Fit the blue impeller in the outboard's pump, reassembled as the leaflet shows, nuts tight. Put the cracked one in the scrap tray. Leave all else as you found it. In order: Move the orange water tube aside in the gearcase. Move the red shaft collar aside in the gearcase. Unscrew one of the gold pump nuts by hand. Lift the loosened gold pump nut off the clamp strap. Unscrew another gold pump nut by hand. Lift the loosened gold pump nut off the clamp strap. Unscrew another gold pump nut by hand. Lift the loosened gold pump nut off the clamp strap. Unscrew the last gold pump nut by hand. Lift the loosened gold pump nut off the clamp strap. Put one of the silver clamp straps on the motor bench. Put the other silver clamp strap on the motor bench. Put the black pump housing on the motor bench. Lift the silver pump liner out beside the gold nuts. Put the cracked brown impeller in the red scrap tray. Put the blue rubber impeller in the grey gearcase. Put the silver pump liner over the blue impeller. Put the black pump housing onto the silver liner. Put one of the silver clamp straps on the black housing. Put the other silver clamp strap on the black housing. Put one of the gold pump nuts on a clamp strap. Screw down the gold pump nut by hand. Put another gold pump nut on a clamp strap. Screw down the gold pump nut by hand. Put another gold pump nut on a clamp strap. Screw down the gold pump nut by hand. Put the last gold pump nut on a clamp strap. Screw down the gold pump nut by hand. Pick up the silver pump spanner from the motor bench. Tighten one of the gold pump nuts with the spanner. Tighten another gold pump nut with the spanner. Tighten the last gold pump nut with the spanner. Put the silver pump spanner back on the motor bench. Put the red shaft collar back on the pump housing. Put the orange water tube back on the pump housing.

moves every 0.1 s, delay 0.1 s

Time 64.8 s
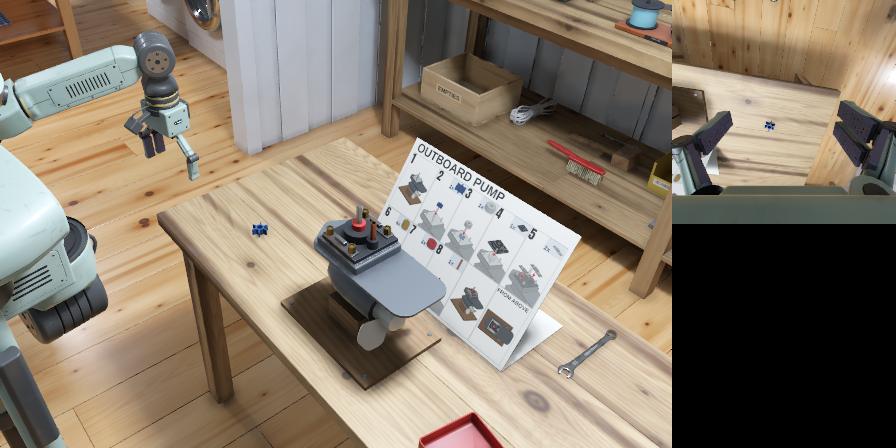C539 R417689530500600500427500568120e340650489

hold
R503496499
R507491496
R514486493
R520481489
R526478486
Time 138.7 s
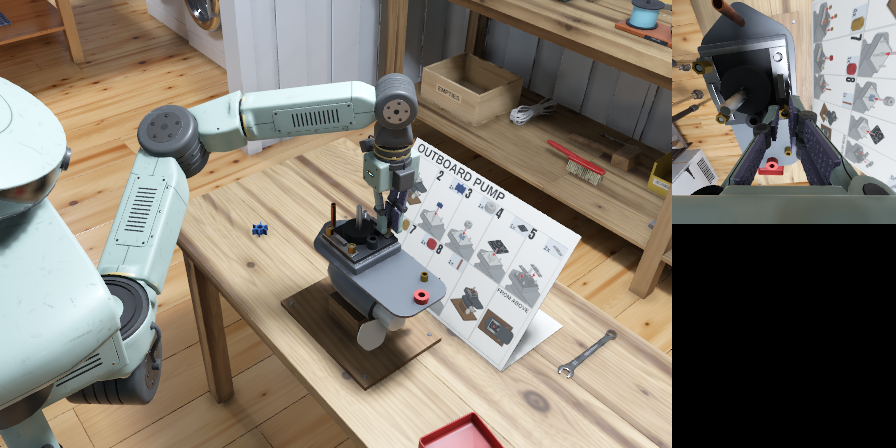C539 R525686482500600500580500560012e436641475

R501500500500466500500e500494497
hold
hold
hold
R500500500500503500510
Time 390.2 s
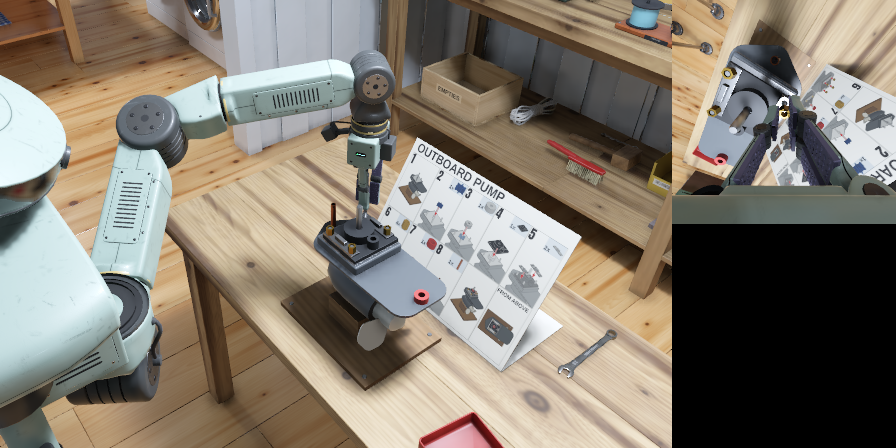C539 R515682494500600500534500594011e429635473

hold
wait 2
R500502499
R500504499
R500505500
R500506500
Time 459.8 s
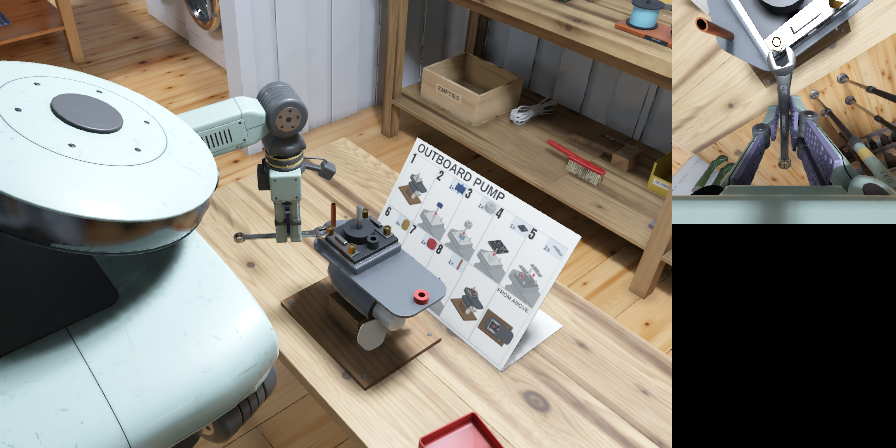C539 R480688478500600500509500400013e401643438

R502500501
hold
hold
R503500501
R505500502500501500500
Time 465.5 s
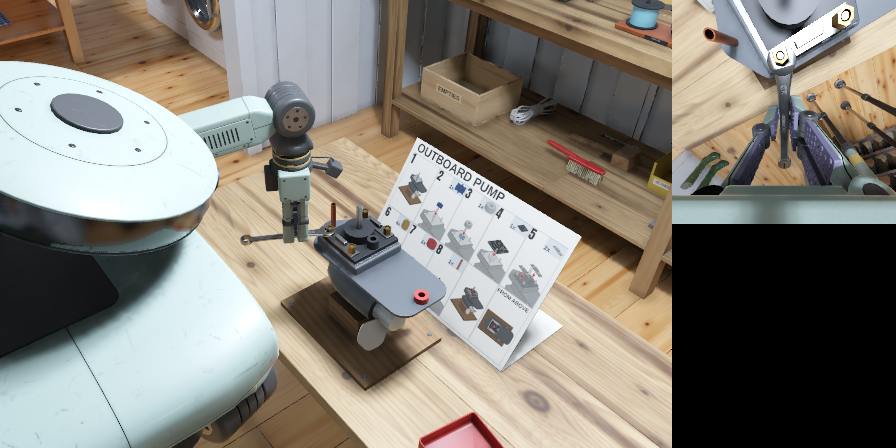C539 R483688478500600500515500401013e402643440

R499500513501522500500
R500500519502530500500
R502500524502534500500
R504500525502534500500
R507500525503534499500e510502510
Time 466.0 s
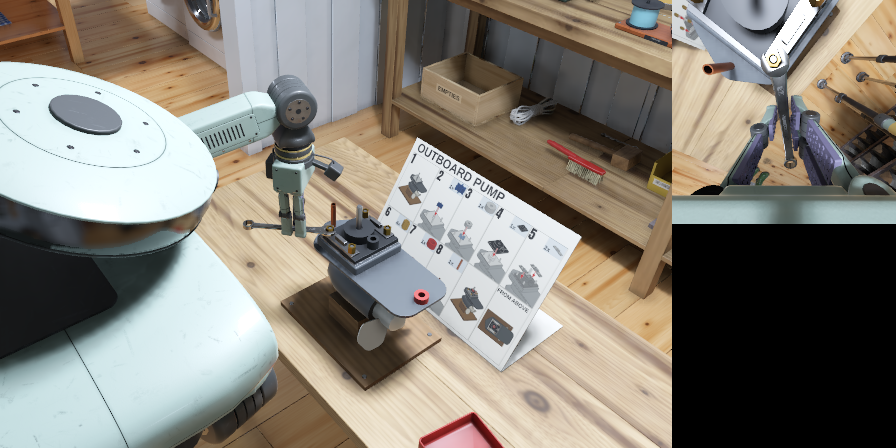C539 R483688482500600497476497403017e405649445

R510500524503534498500e511494507
R513500523504535498500e512500510
R515500523504534498500
R516500520504529497500
R514500516504521497500e508500506
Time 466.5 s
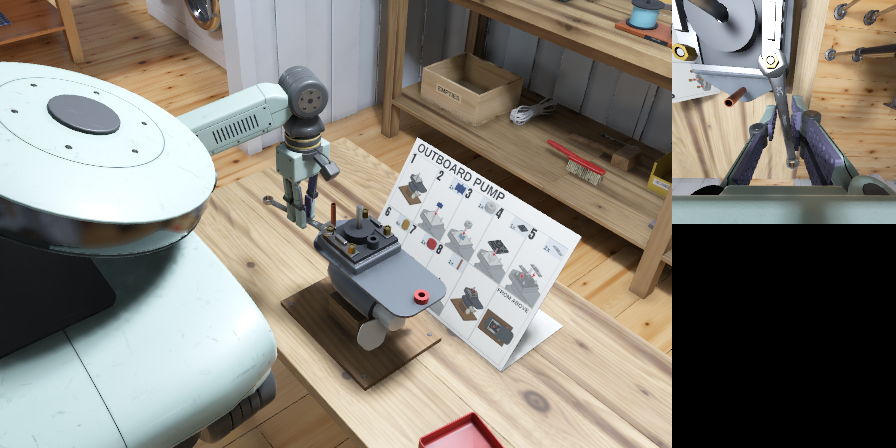C539 R486688491497600496423496436019e411650451

R512500513504513497500e504495501
hold
hold
hold
R506500507504496497500
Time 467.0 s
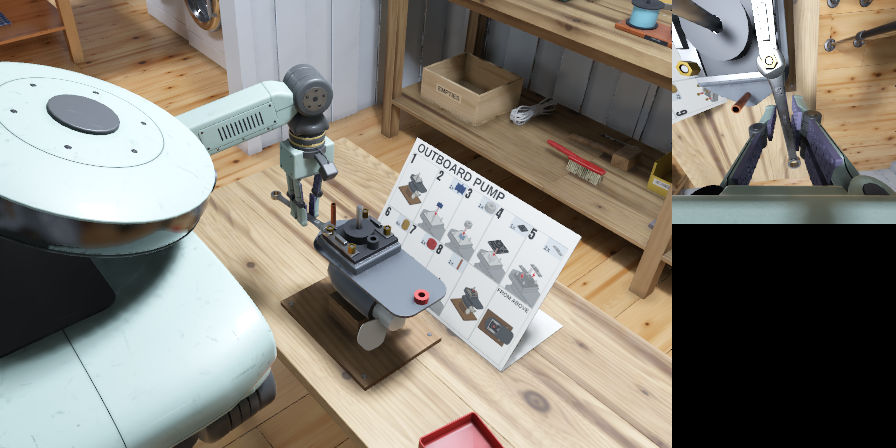C539 R487688492497600497416496446019e413649452

R503500504504488497500
R500500501504485497500
R496500499503486498500
R491500501501492499500
R488500505
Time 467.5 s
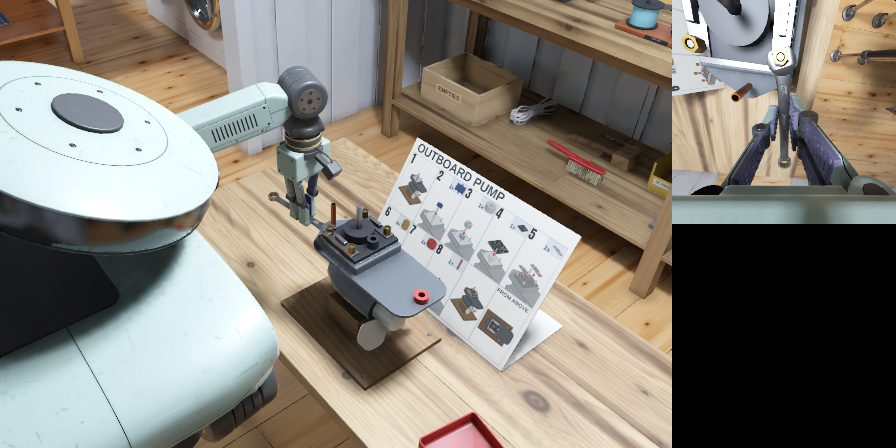C539 R486688492499600500431499428013e410647449

R492500505
hold
R500499500501499500500
hold
R500500499500500500500
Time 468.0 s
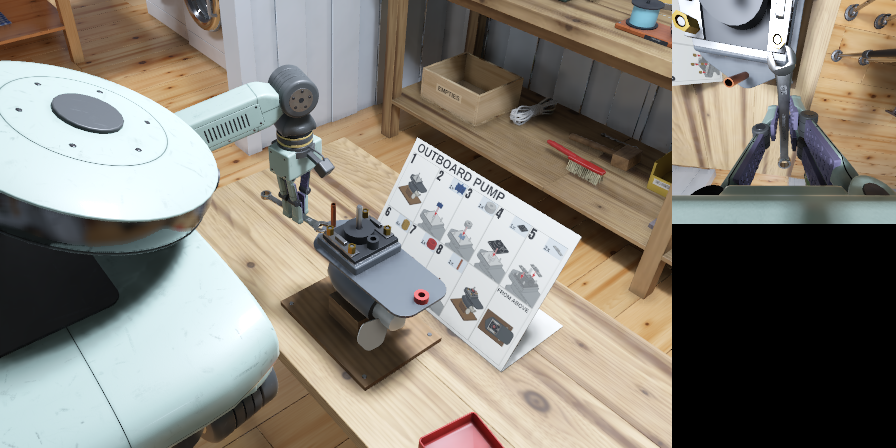C539 R483688493500600500432500427013e408648448

hold
hold
R500491500
R501482501500501500500
R505479502500506500500
R510480505500513500500
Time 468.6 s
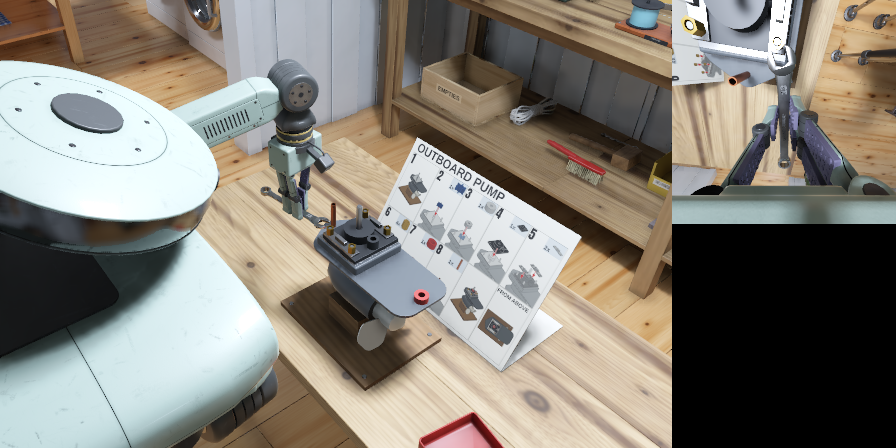C539 R483685493500600500431500427013e408646448

R520484511500521500500
R530488515500528500500
R540492520500534501500
R547496524501539500500
R549501525501541500500
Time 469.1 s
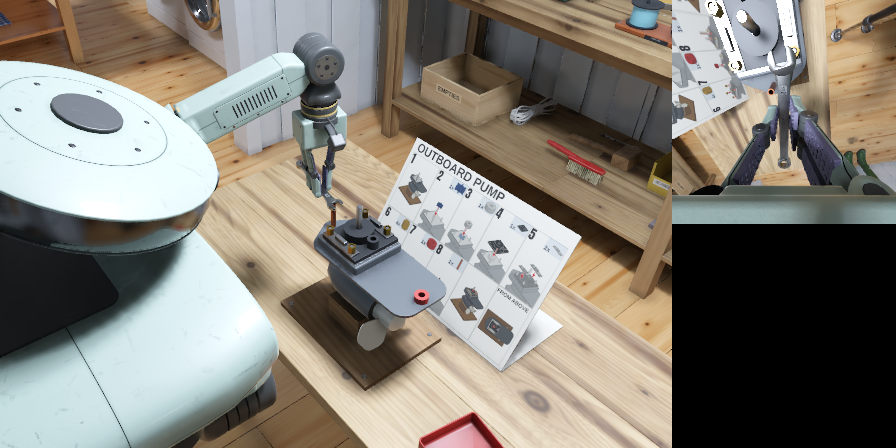C539 R496677500500600499407500464013e423646457

R548505524501540500500
R540510520501534499500
R532514516501529499500
R519518510501519500500e513502503
R508519505501511500500e501497499
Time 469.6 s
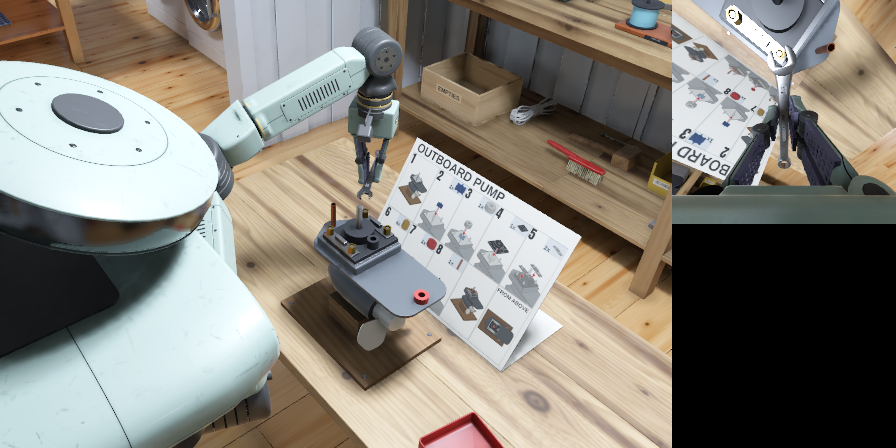C539 R519680512500600499405500531013e447650468

R502517501501506499500e495500499
R500513500
R500508500
hold
hold
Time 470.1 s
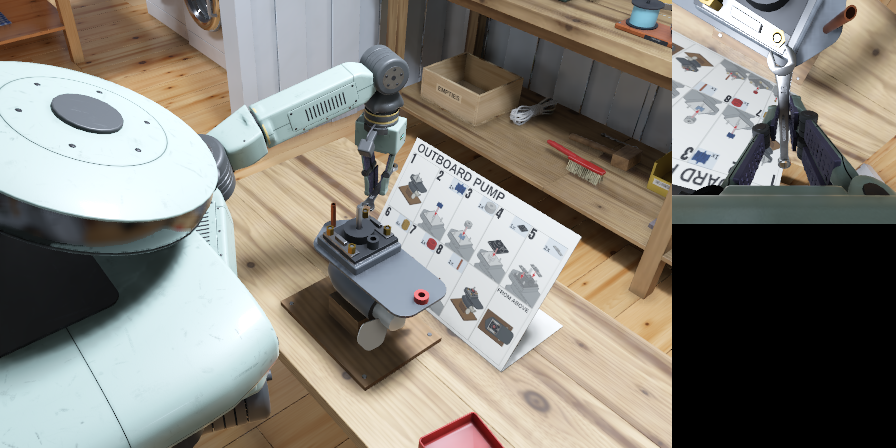C539 R522688513500600500409500541013e447651468

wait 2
R499499500
R499499499
R499499496500501500500
R499500493
R499500494
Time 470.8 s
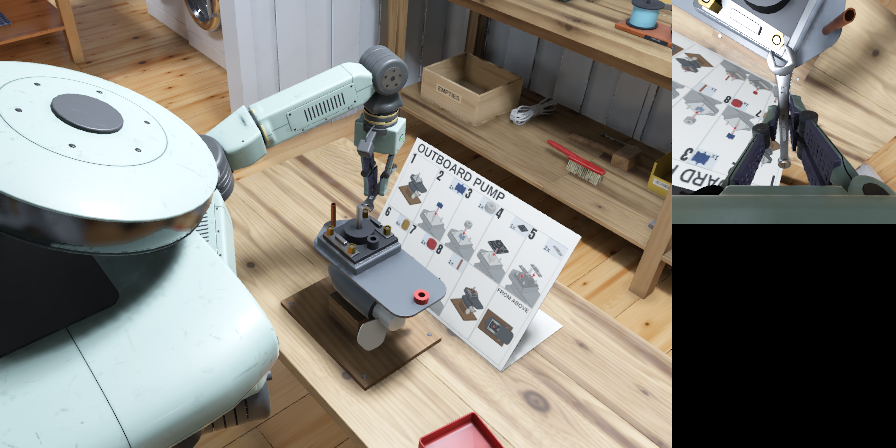C539 R521688512500600500409500542013e446650468

hold
hold
hold
R499500497
R499500494
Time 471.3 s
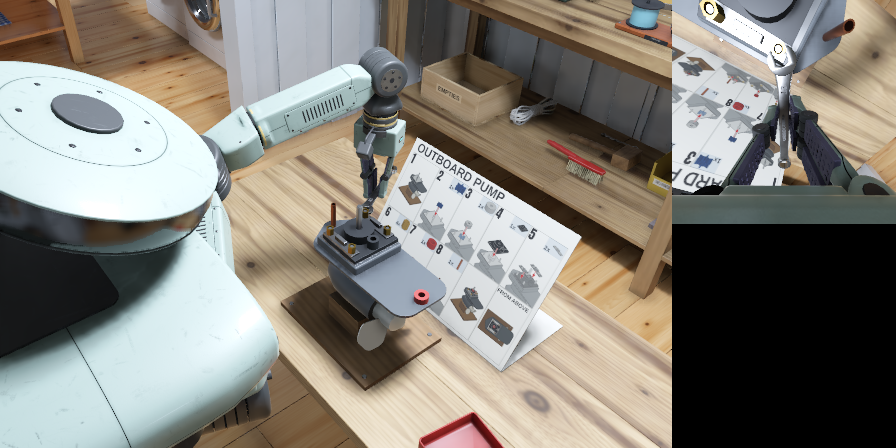C539 R521688511500600500409500542013e445650468

R502500494500505500500
R506500496500512500500
R509500495500519500500
R511499493500524500500
R510499493500522499500
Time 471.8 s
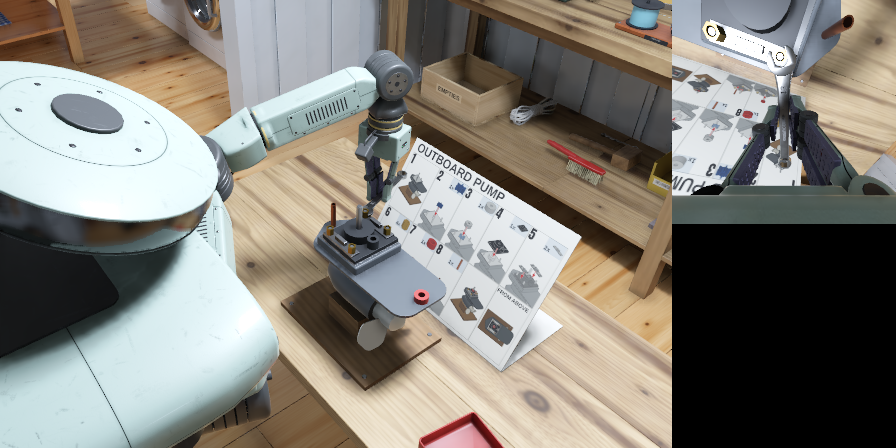C539 R523688508500600500417500556013e446651468

R507499494500516499500
R504499496500509499500
hold
hold
R499499502500497500500
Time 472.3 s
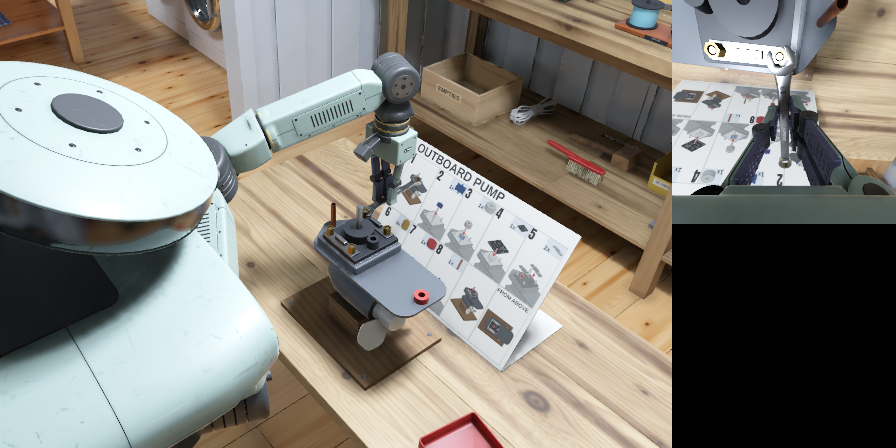C539 R526688506500600500432500573013e447652469

R499499504500494500500
R501499509500495500500
R504500511
R504501508500499500500
hold
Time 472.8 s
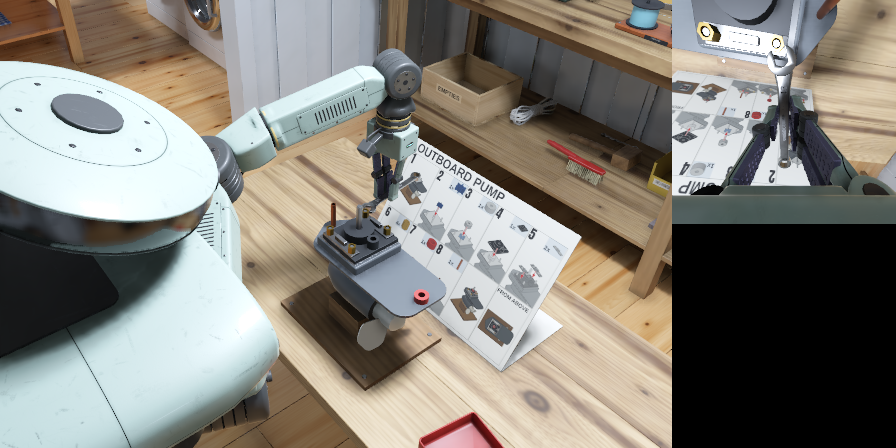C539 R527688509500600500428500569013e450652469

hold
hold
R495499503500492500500
R490499506500483500500
R484499509500474500500
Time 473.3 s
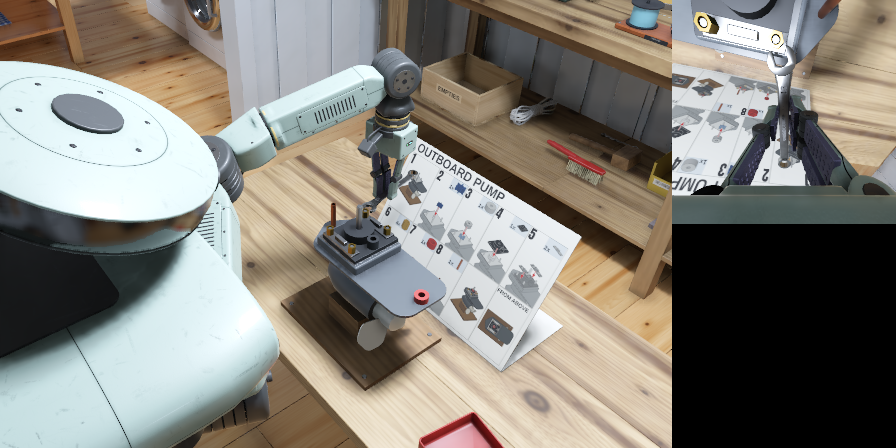C539 R526688511500600500422500563013e450652469

R478500510500466500500
R473500507500460500500
R471500504500457500500
R475499500500463500500
R480499498500470500500
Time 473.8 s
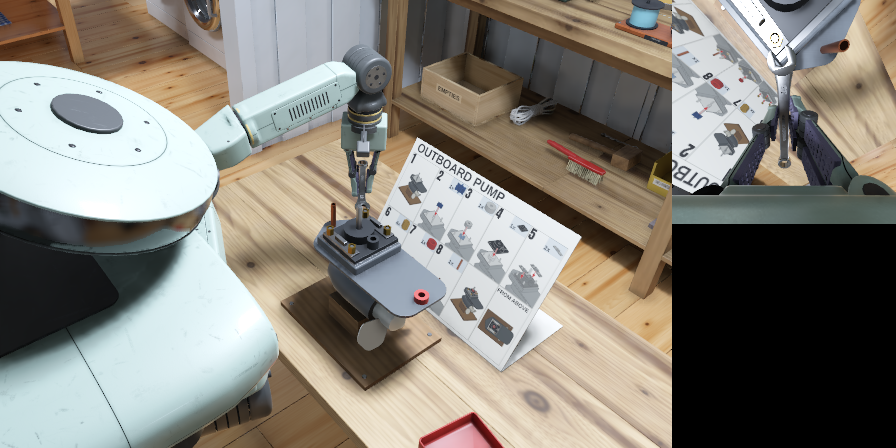C539 R513688514500600500400500499013e441650466

R486500497500480500500
R492500497500488500500
R496500499500494500500
hold
R500500500
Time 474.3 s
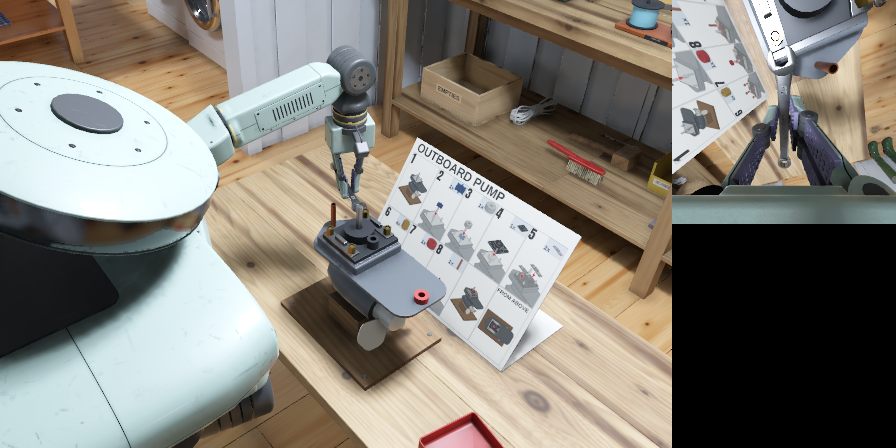C539 R507688513500600500404500471013e434648464

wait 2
R501499499
R501499498
R503500495
R504500493500499500500
hold
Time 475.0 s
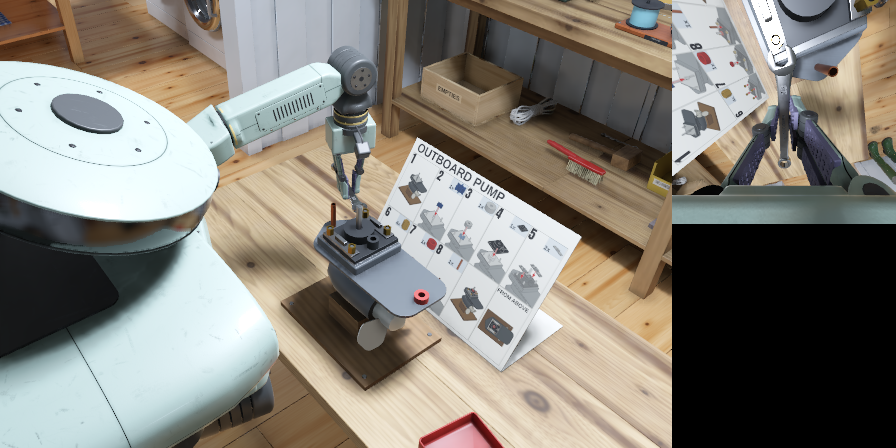C539 R508688512500600500404500472013e434648464

hold
R500500500
hold
hold
R502499497
R504499495500501500500
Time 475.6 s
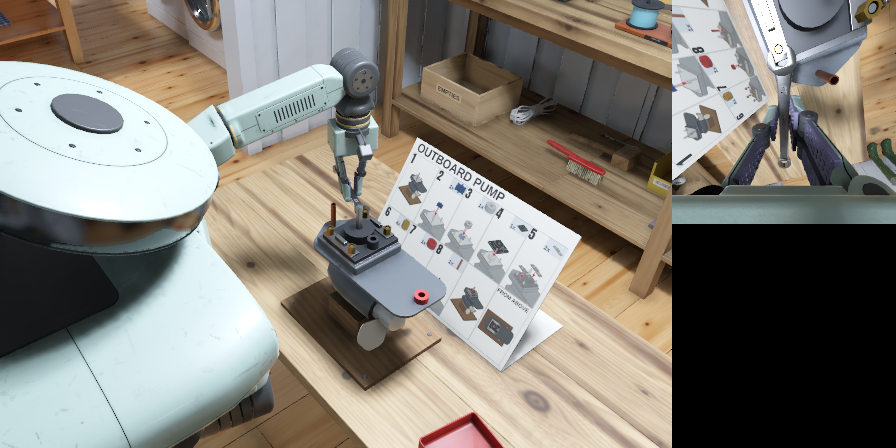C539 R509688511500600500404500471013e434648464

R506500497500507500500
R508500501500514500500
R512500502500522500500
R517500502500530500500
R519500500500533499500
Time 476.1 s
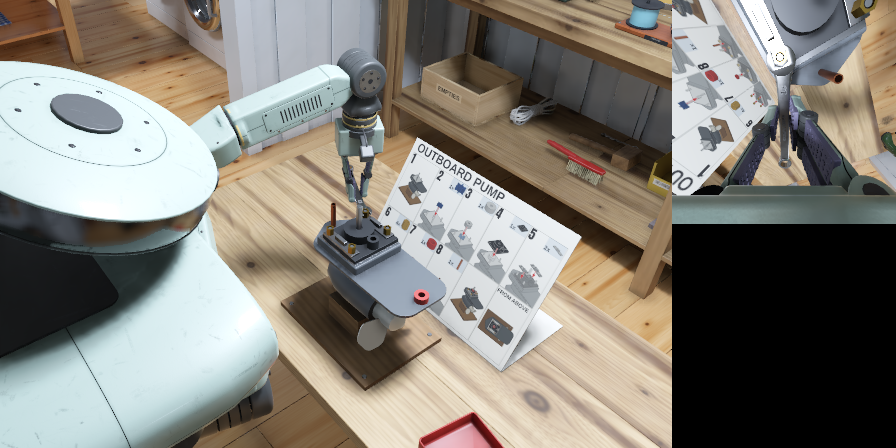C539 R511688510500600500401500484013e437649465

R520500498500534499500
R519500495500534499500
R520500493500535499500
R520500490500536498500
R519500488500535498500
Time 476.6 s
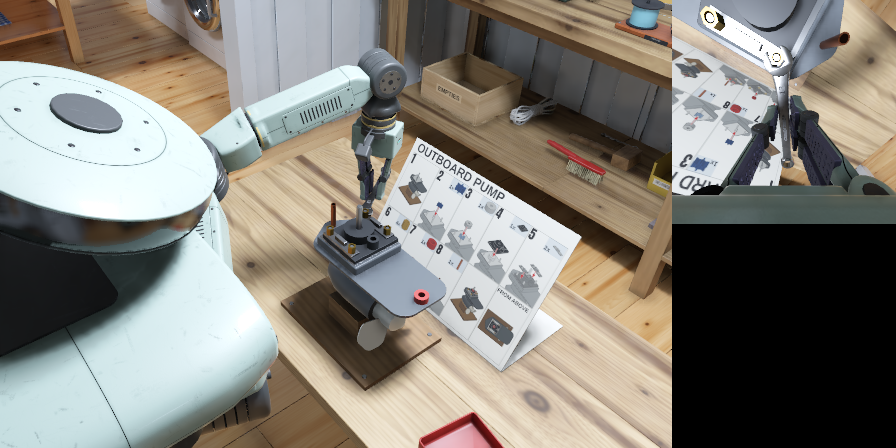C539 R520688509498600500411498545015e445651468

R516500488499529498500
R513500489499521499500
R510500491499514499500
hold
hold
